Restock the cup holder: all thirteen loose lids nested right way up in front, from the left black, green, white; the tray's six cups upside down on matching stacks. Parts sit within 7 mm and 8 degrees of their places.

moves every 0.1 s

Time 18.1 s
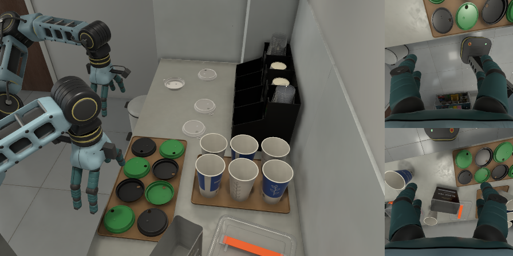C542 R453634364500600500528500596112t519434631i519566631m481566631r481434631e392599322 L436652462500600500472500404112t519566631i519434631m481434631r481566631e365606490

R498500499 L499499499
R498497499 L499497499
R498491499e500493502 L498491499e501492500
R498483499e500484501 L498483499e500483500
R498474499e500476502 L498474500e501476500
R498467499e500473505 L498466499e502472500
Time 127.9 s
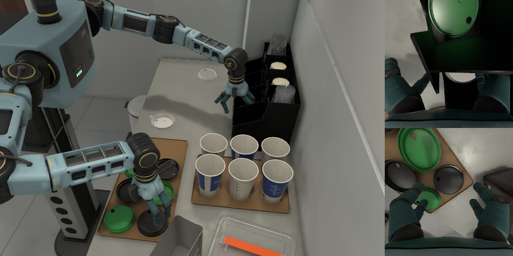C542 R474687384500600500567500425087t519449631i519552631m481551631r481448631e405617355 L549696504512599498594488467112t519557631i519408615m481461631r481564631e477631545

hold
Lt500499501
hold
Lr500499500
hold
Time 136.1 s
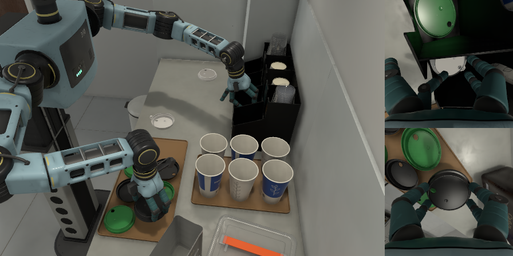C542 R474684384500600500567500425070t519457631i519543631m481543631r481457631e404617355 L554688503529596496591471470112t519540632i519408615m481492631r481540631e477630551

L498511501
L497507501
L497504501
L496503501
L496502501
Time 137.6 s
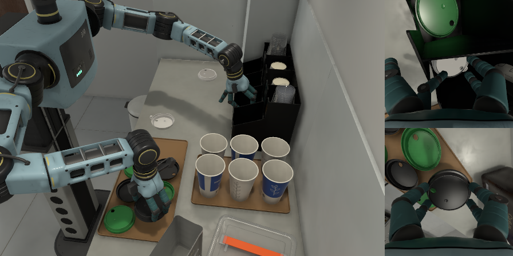C542 R474684384500600500567500425070t519457631i519543631m481543631r481457631e404617355 L553688503529596496591471470112t519540632i519408615m481490632r481540631e477630553

L497446500
L494443498m500502499
L487452494
L480465490
L482480491
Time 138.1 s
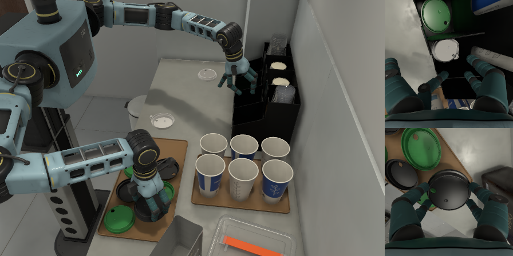C542 R474684384500600500567500425070t519457631i519543631m481543631r481457631e404617355 L550669501530595496591470470112t519540632i519408615m481492631r481540631e478622556

L488490494
hold
hold
hold
hold
hold
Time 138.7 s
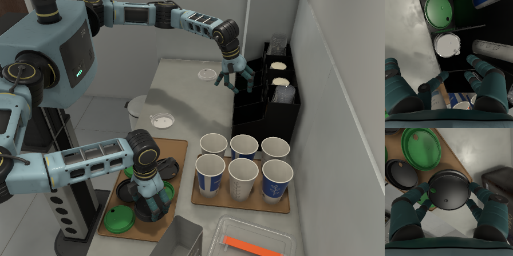C542 R474684384500600500567500425070t519457631i519543631m481543631r481457631e404617355 L547666499529596496591471470112t519540632i519408615m481492631r481540631e478622556

Lt500516500m500492500r500512500
Lm500490500r500509500
Lt500512499m500489501r500509500
Lm500488501r500507500
Lm500487501
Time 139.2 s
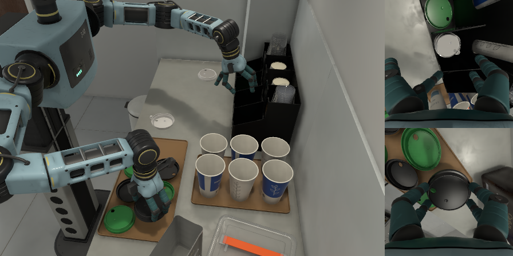C542 R474684384500600500567500425070t519457631i519543631m481543631r481457631e404617355 L547666499529596496591471470112t519555631i519408615m481480632r481551632e478622556

Lm500487500r500506500
Lm500488500r500506500
Lm500488499r500506500
Lm500491499r500506500
Lr500505499
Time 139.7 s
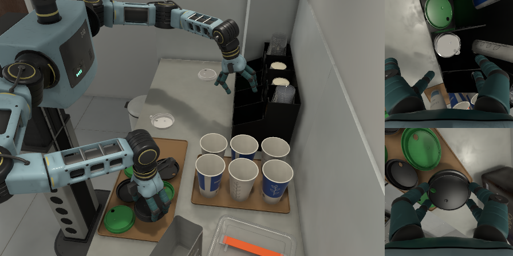C542 R474684384500600500567500425070t519457631i519543631m481543631r481457631e404617355 L547666499529596496591471470112t519556631i519408615m481463632r481560632e478622556

hold
hold
L482496503
L464493504500499501500
L446494497500495502500
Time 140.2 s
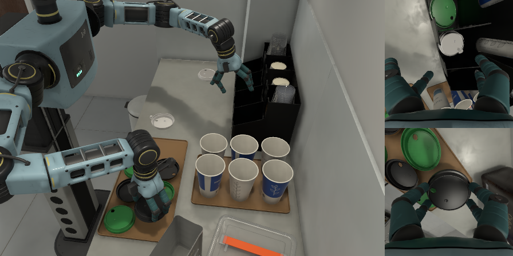C542 R474684384500600500567500425070t519457631i519543631m481543631r481457631e404617355 L541665499529596496591471470112t519556631i519408615m481460631r481563631e477622559

L436499486498491504500
L433506471497486506500
L434512461496483507500
L436515455496481508500
L437517453496480508500
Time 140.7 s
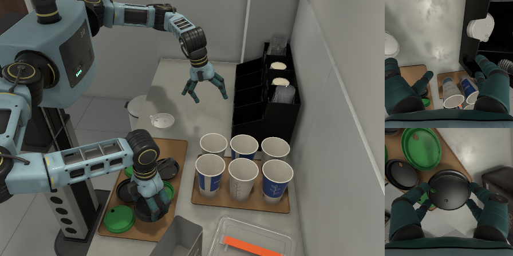C542 R474684384500600500567500425070t519457631i519543631m481543631r481457631e404617355 L516669487523597497597477491112t519556631i519408615m481460631r481563631e476626560

L437517452497480508500
L436517452497480508500
L436517452497480508500
L437517453497480508500
L438517453498480507500
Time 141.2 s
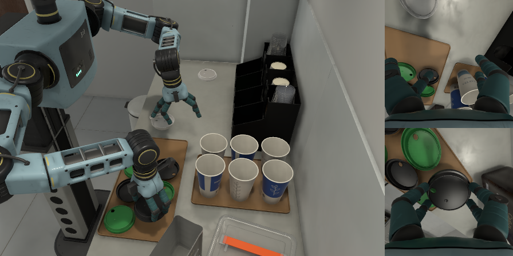C542 R474684384500600500567500425070t519457631i519543631m481543631r481457631e404617355 L490676467514599499597487519112t519556631i519408615m481460631r481563631e477633545

L438517453498480507500e496511453
L438516453498480507500e495505452
L437517453498480507500e491506450
L438517453499479507500
L439517454499480507500
